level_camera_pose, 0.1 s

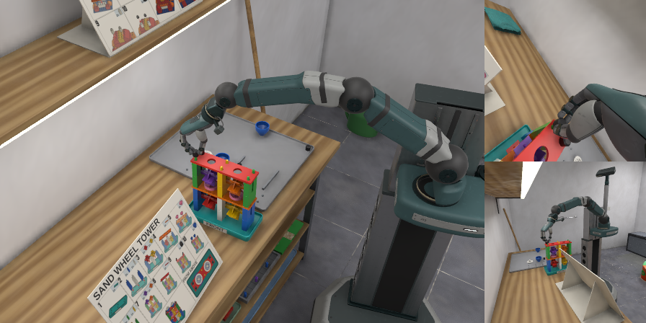R -116 1047 1242, 6 100 -2, -97 7 21, 12, tips 15 32 125, 21 59 125, 4 59 125. Base. Camera 1332, 2 66 75, 100 -3 0
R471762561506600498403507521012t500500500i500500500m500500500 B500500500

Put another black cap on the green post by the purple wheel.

R471762561506600499403507521000t500510497i500496499m501494497
